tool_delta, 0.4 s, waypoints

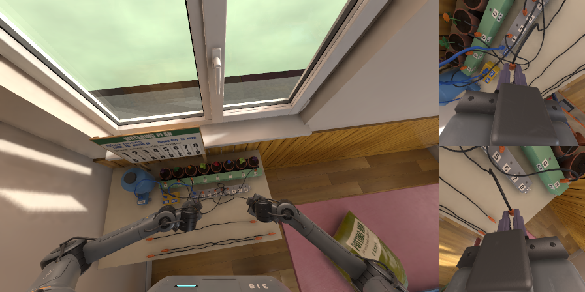R 172 828 44, -2 98 22, 43 -19 88, 11. L -125 821 28, -2 96 28, 55 24 -80, 12. Base. Head 0 66. Camera 1016, 0 91 41, 100 0 0

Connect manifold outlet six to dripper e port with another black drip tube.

R583533522501540528489 L634443533501538468488 B500500500
